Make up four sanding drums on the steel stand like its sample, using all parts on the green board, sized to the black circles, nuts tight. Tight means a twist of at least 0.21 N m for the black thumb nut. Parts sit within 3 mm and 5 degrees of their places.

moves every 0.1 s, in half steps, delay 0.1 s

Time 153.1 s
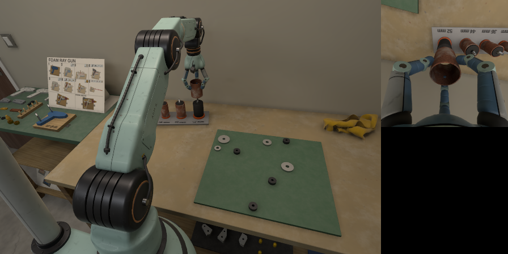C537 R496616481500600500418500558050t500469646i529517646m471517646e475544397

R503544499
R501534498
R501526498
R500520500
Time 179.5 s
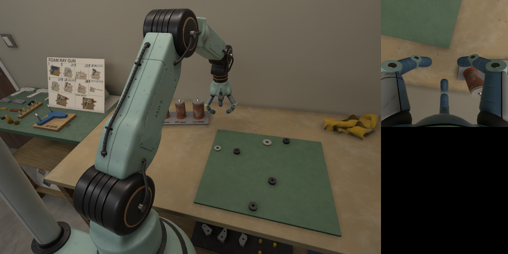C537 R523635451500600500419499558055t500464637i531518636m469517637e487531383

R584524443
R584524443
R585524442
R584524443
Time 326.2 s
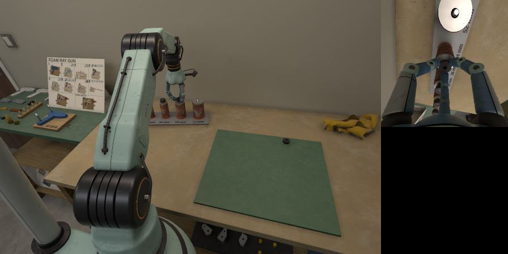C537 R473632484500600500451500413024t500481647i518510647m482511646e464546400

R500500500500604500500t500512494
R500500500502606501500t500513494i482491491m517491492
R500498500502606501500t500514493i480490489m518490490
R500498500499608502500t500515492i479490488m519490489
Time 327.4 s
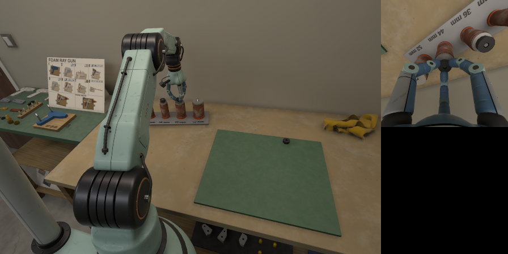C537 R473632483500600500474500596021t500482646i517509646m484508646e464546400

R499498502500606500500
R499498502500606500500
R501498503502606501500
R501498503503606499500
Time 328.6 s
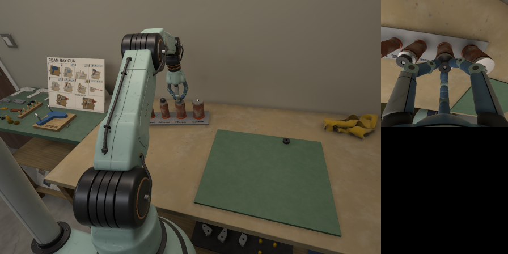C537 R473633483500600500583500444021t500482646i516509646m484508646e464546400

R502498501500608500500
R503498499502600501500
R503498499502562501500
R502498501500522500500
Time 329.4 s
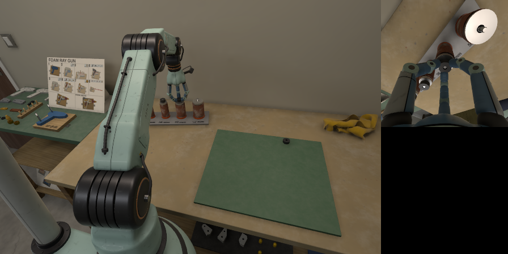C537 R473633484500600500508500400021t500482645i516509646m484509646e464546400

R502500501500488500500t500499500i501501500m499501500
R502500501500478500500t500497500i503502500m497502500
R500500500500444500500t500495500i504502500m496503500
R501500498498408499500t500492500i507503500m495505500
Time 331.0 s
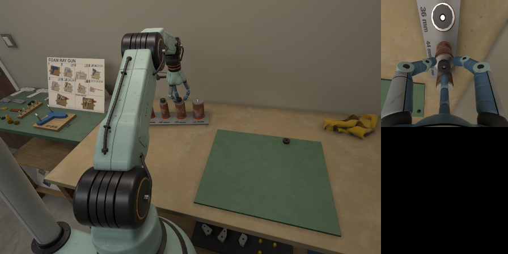C537 R473633483500600500552500585038t500474646i524513647m477514647e464546400

R500500500500392500500
R500500500498390499500
R500500500498392499500
R500500500498390499500
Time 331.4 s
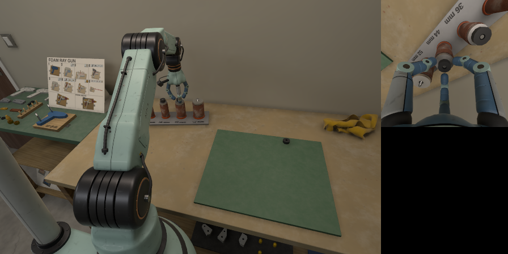C537 R473633483500600500473500596038t500474646i524513647m477514647e464546400

R500500500500392500500
R500500500500390500500
R500500500498390499500
R500500500498392499500
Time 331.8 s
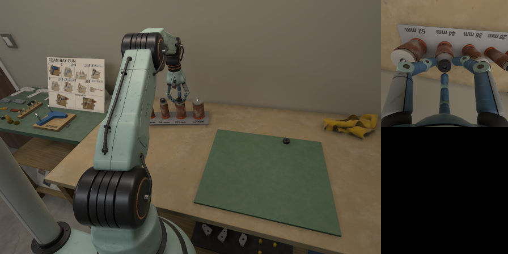C537 R473633483500600500410500544038t500474646i524513647m477514647e465546400

R500500500500392500500
R500500500500392500500
R500500500500392500500
R500500500500390500500
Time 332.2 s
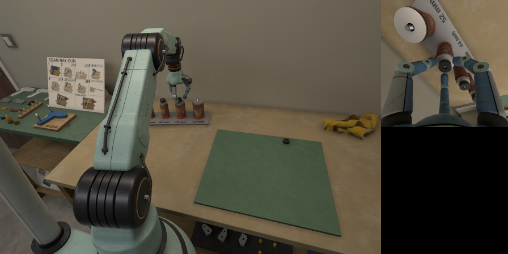C537 R473633484500600500406500465038t500474646i524513647m477514647e465546400

R500500500499392497500
R500500500499400497500
R498500499500438500500
hold
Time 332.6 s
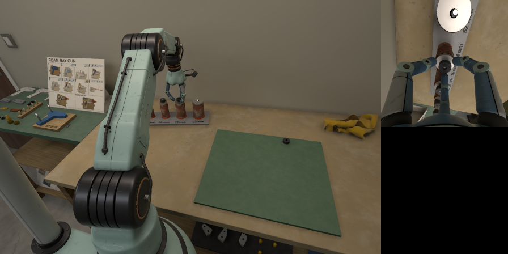C537 R473633484501600500462500408038t500474646i524513647m477514647e464546400

hold
R502500501500500500500
hold
R500500500
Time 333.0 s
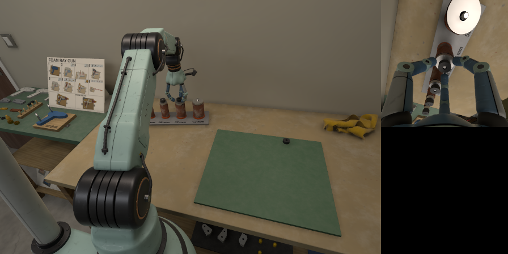C537 R473633483500600500470500405038t500474646i524513647m477514647e464546400

Rt500504500i495498500m504497500
hold
R500500500500502500500i495498500m504497500
R500500500500504500500t500504501i495497500m504498500
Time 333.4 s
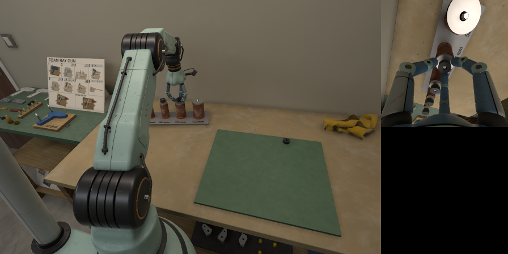C537 R473633483500600500470500405030t500477646i520512647m480511647e464546400

R500500500500506500500t500504501i496497500m504498500
R500500500500508500500t500504500i495497500m505498500
R500500500500512500500t500506500i500500499m500500499
R499500502500522500500t500504499i495497498m504498498
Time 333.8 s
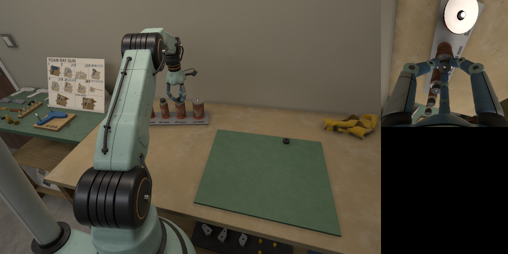C537 R473632483500600500465500406024t500480647i518510648m482510647e464546400

R499500502500536500500t500509496i487493494m512493494
R500500500500564500500t500514492i479489488m519487489
R500500500502592501500t500516491i476488486m521486487
R500500500502606501500m520486488
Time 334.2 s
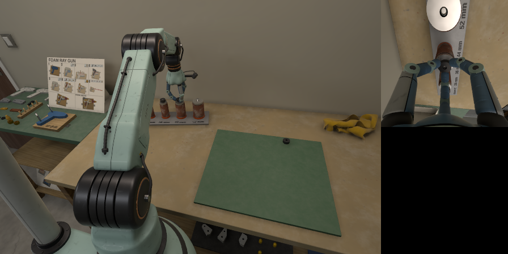C537 R473633483500600500432500427021t500483646i517509647m484511646e464546400

R500498500500606500500t500515492i478489487m519487488
R500498500500606500500
R500498500502606501500
R500498500502606501500
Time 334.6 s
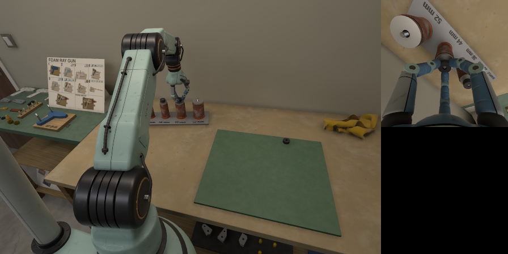C537 R473633483500600500400500499021t500482646i516509646m484510646e464546400

R499498502500606500500
R499498502500606500500
R499498502502606501500m518486489
R502498501502606501500
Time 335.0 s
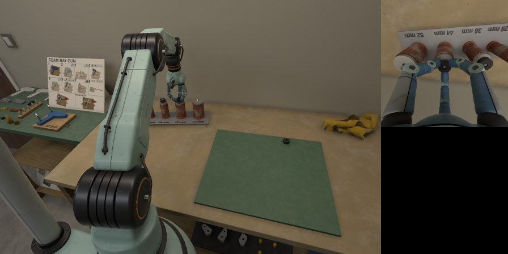C537 R473633483500600500430500571021t500482646i517509646m484510646e464546400

R502498501502606501500
R502498501500608500500
R500498500500606500500
R500498500502606501500
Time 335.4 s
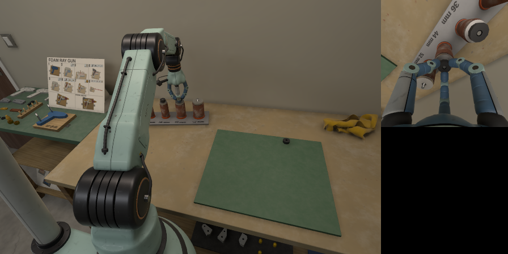C537 R473633483500600500504500600021t500482646i516509646m484509646e464546400

R500498500502606501500
R502498501500608500500
R502498501500608500500
R500498500502606501500
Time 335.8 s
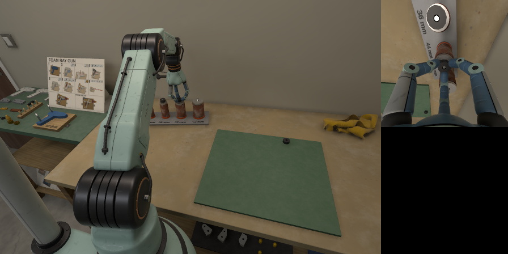C537 R473633484500600500575500566021t500481646i516509646m484509646e464546400

R500498500502606501500t500517492i480490489
R500498500500608500500
R500498500500606500500
R500498500501604498500
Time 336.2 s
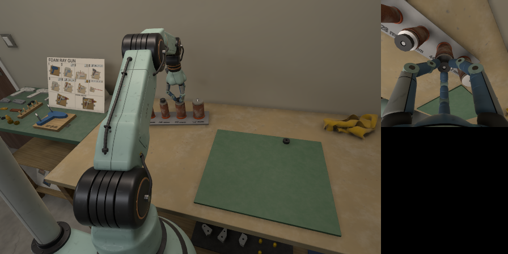C537 R473633483500600500600500491021t500482646i515509646m483509646e464546400

R500498500501606498500
R500498500502606501500
R500498500502606501500
R500498500500608500500
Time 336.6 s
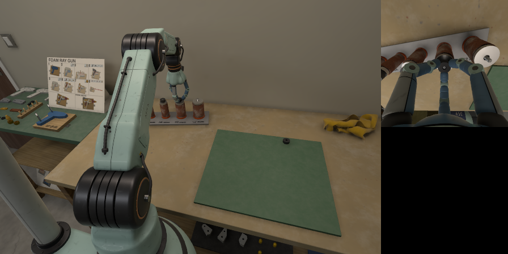C537 R473633483500600500562500422021t500482646i515510647m483509646e464546400

R499498502500600500500
R499498502500562500500i480488488m520488488
R500498500500522500500
hold
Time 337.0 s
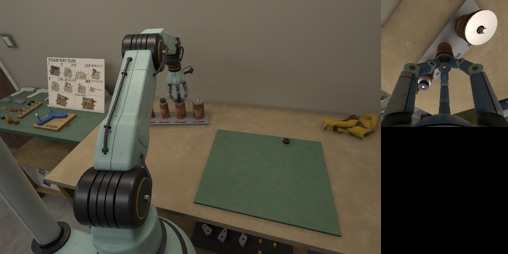C537 R473633483500600499509499400021t500482646i516510647m484510646e464546401

Rt500513494i483489490m517488490
Rt500508496i489493494m510492494
R500498500501498498500t500503499i496498499m504497499
R499500502501494498500t500499500i501501500m499501500
R499500502500488500500t500497500i502502500m498502500
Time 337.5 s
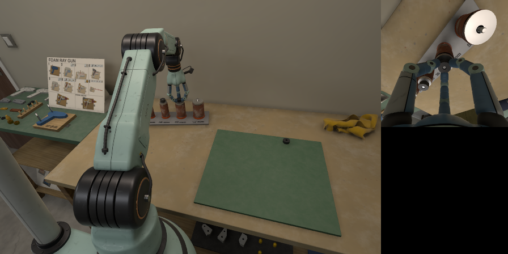C537 R473633483500600500510500400023t500481647i517510647m483510647e464546400

R500500500500478500500t500495499i504502499m496502499
R500502500500446500500t500492500i507503499m494503499
R500500500500412500500t500494500
R500500500500398500500i503501500m497502500
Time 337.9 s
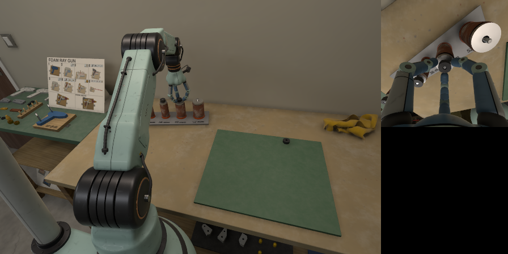C537 R473633484500600500540500408034t500475646i522513646m478513646e464546400

R500500500500394500500
R500500500498394499500
R502500501498394499500
R500500500500394500500
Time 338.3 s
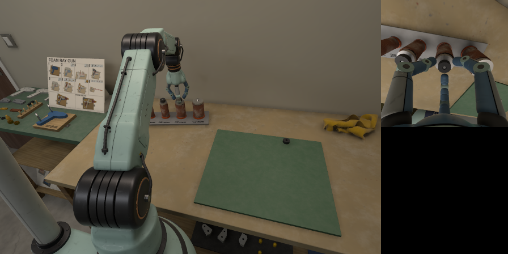C537 R473633484500600500594500465038t500473646i523513647m477514646e464546400

R501500498500394500500
R500500500498392499500
R500500500498394499500
R500500500500394500500
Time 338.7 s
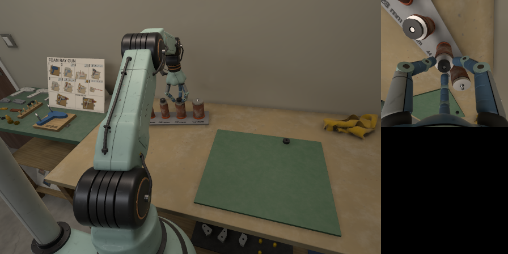C537 R473633483500600500590500544038t500473646i523513647m477514646e464546400

R500500500500394500500
R500500500498392499500
R500500500498394499500
R500500500498394499500
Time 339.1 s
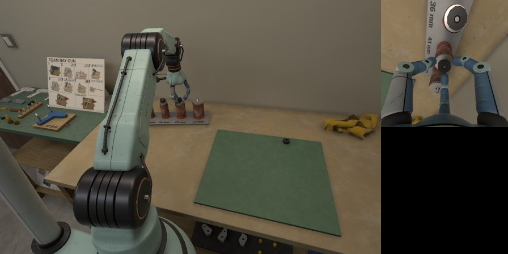C537 R473633483500600500531500595038t500473646i523513647m477514646e464546400

R500500500498394499500
R500500500500394500500
R500500500500394500500
R500500500498394499500
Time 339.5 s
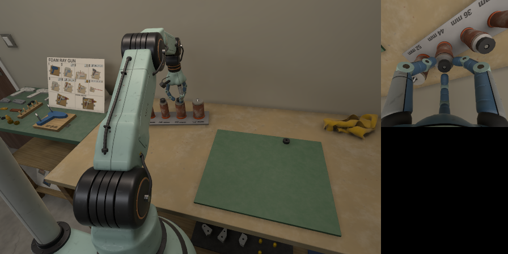C537 R473633483500600500453500588038t500473646i523513647m477514646e464546400

R500500500498394499500
R500500500500396500500
R500500500500394500500
R500500500498394499500
